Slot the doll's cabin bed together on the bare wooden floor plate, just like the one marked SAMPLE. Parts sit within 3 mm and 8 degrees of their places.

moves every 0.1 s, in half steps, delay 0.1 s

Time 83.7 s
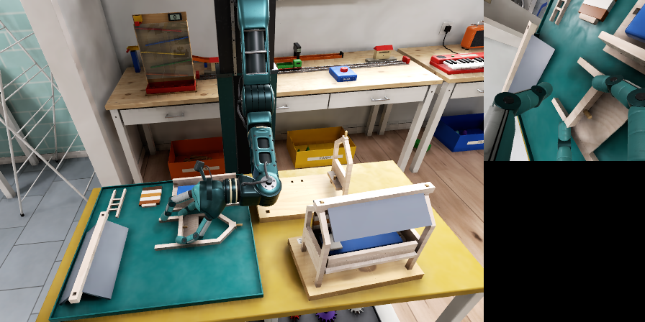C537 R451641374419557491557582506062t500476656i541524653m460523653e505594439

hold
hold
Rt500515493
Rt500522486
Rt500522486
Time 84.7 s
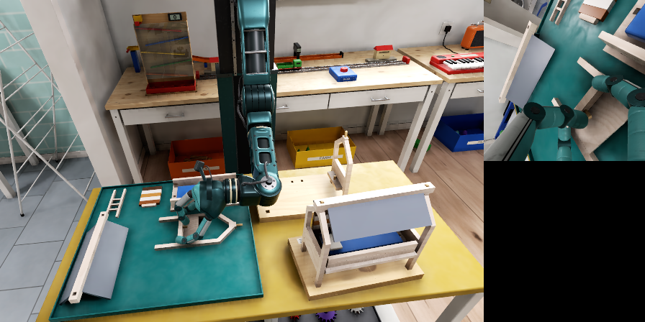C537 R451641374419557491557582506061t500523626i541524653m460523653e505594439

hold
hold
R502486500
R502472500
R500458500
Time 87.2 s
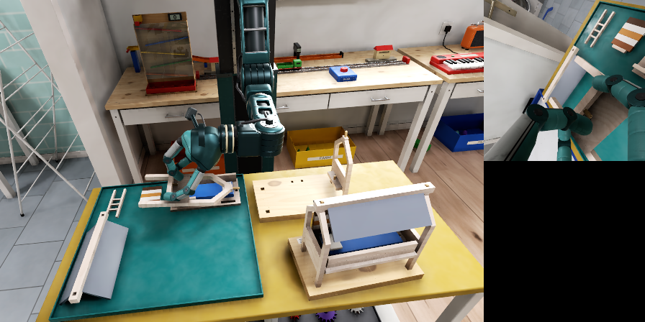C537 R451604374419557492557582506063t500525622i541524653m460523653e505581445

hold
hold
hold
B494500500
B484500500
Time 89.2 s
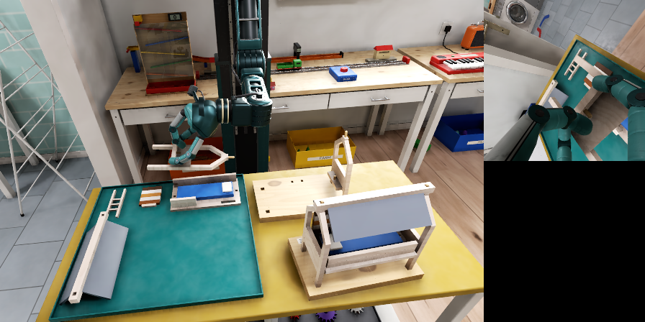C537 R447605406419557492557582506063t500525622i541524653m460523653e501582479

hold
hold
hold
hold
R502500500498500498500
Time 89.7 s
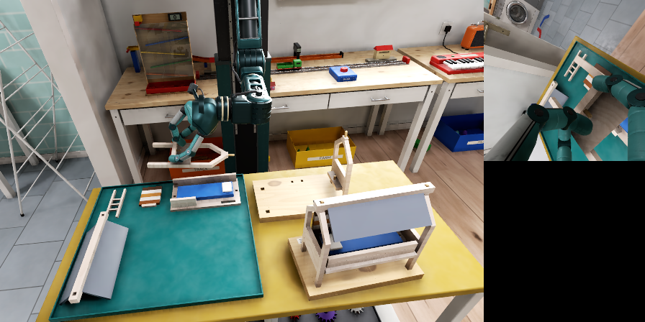C537 R447604407419557492557582506063t500525622i541524653m460523653e501582479

R508500492488498492500
R518502478476498485500
R529506463464498477500
R535510455457498473500
R541510452452500468500
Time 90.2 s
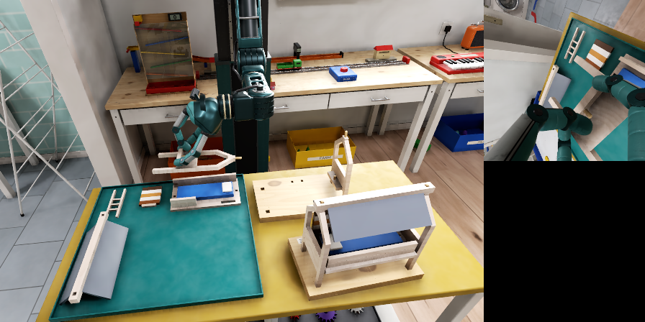C537 R452606401427564478567573490063t500525622i541524653m460523653e502581478

R546512451449504464500
R547512453449508462500
R545512455449510462500
R546514457449512462500
R547516461449516462500
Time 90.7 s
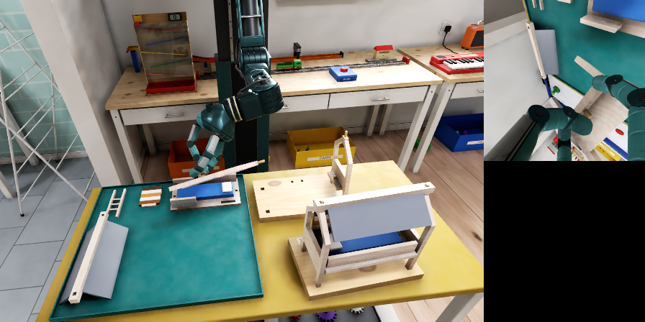C537 R465609387447567448584534458063t500525622i541524653m460523653e504579475

R543514464451518462500
R542512468453520461500
R541514472454524461500
R538514475456528461500
R535514482458530460500
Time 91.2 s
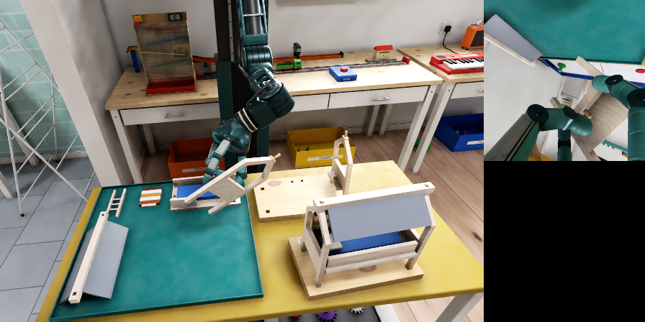C537 R477613377456555429575480437063t500525622i541524653m460523653e506577472

R534514486460532460500
R533514491462536459500
R530514495467538460500
R529514502469540460500
R530514506471542461500
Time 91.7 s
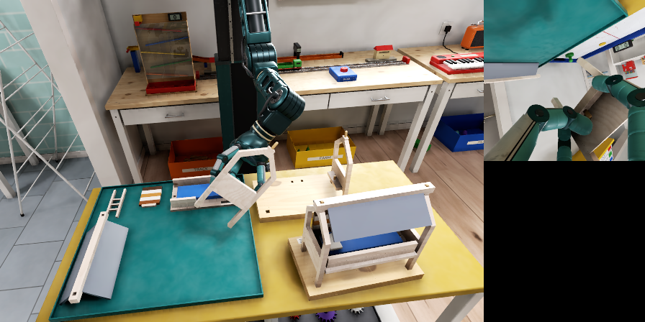C537 R486617374449546427536434434062t500525622i541524653m460523653e509575470

R531514512475546461500
R533512517479548462500
R534512523483548461500
R537512527485550462500
R540512532490552463500
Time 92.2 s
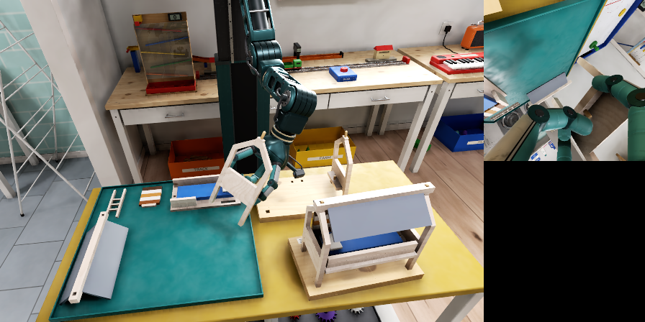C537 R495621379437552443480418447063t500525622i541524653m460523653e512573467

R543512536492552465500
R546512539496554464500
R549514544500554465500
R549512546503550469500
R548510543504546472500
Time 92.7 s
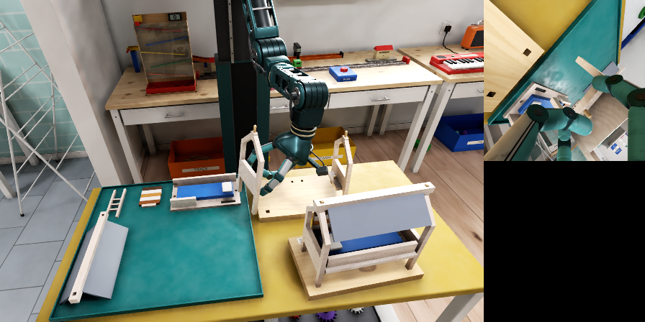C537 R508626391436572473433430473063t500525622i541524653m460523653e515570465

R545512537507540478500
R538516533509530484500
R520526518504516491500
R506536507
R498524500
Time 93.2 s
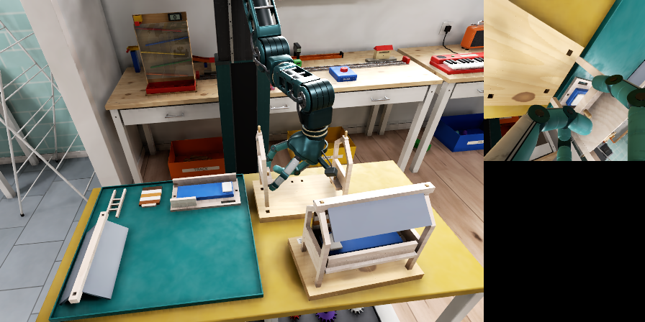C537 R517631399443582494419443491062t500525622i541524653m460523653e516569464

hold
hold
hold
R502506502
R505512503
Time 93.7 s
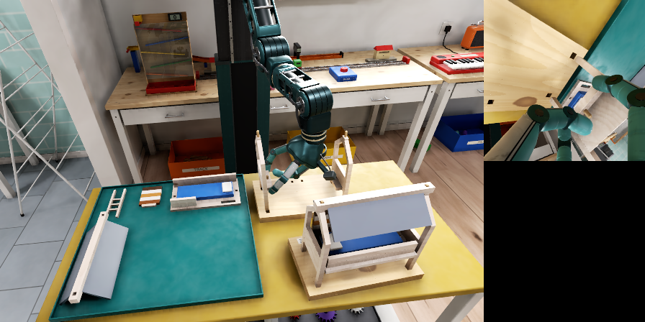C537 R517633399443582494418443491063t500525622i541524653m460523653e516569464

hold
hold
hold
R500502500
R500508498
R500510498
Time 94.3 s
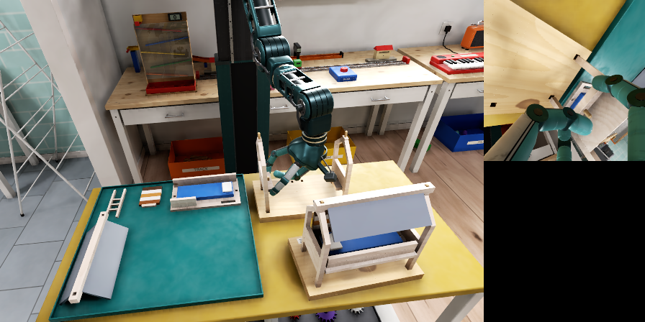C537 R518635399443582494419443491063t500525622i541524653m460523653e517569464

hold
R500502500
R500500500
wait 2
R502502502
R506506501
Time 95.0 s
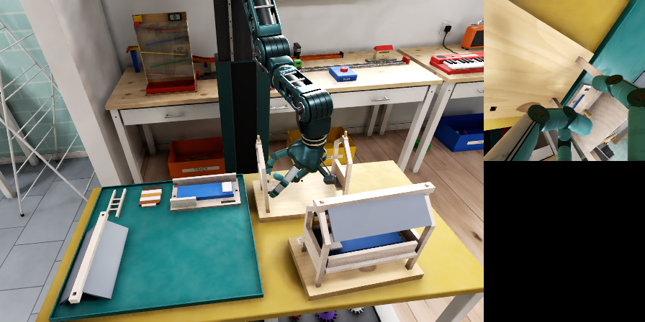C537 R518637399443582494418443491063t500525622i541524653m460523653e517569463

R509508502
R508508500
R504508499
R502508500
R500506500
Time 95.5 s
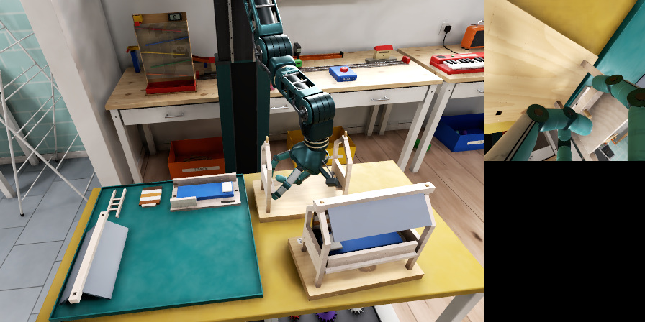C537 R519639399443582494419443491063t500525622i541524653m460523653e518568463

hold
hold
Rt500501497i506504500m494504500
Rt500500498i511506500m489506500
Ri513507500m487507500
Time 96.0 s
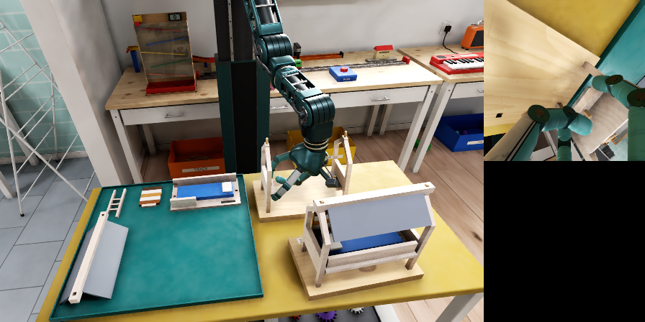C537 R519639399443582494419443491064t500525622i542524653m459524653e518568463

R500500502t500499498i507504499m493504499
Ri499499499m501500499
Rt500500497i495497499m504497499
Rt500501497
Rt500501496
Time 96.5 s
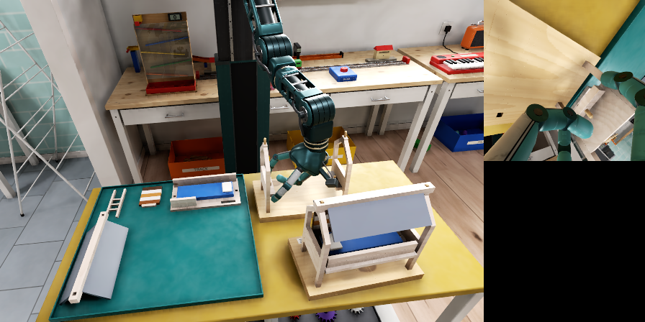C537 R519639400443582494419443491076t500524618i550529653m451528653e518568463

Rt500501496
Rt500501496m501499500
Rt500500497
Rt500500498
R502498500
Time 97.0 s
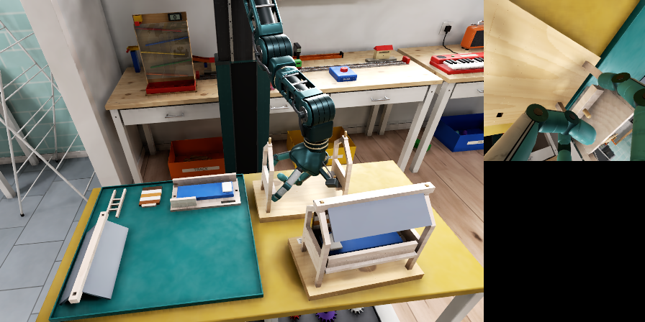C537 R519639400443582494419443491073t500526612i548527652m453527652e518568463

R513482501t500500501
R523464503t500501500
R522454507499502496500t500500497
R515450513496502491500t500499498
R509452521493502485500t500499498
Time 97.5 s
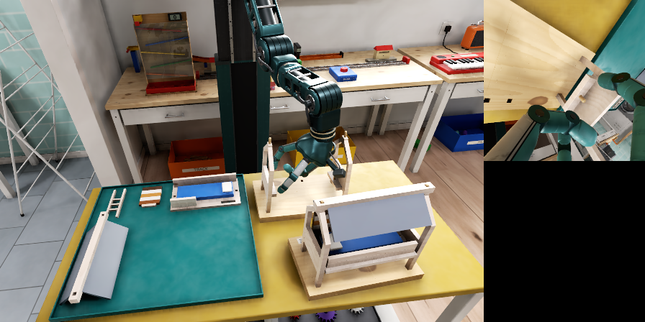C537 R524631400445583493417445492073t500526610i548527652m453527652e519569464

R503454530489504480500t500499499
R500454537487504476500t500500499
R501452541484504475500
R502448545483504471500
R502444547482504467500t500500501
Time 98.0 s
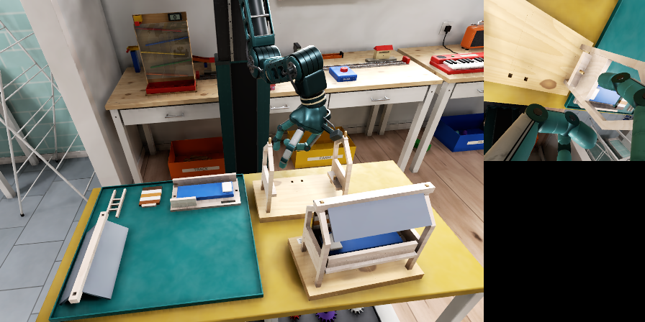C537 R526618409464592483407463500073t500525608i548527652m453527652e513579477

R501440551480506466500
R502438555478506464500t500500502
R502440553480506464500
R503446549480506467500t500501502
R503454540481504471500t500501502
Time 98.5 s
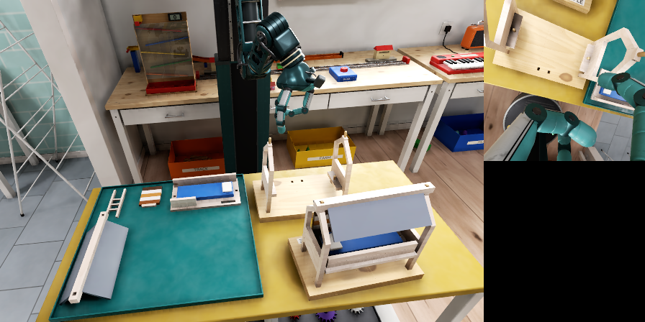C537 R527601423494593465400497509073t500526610i548527652m453527652e504588494

R503462532485502477500t500501503
R502478518493502487500t500500501
Rt500499498
Rt500499498
R500502498500500500500t500499498
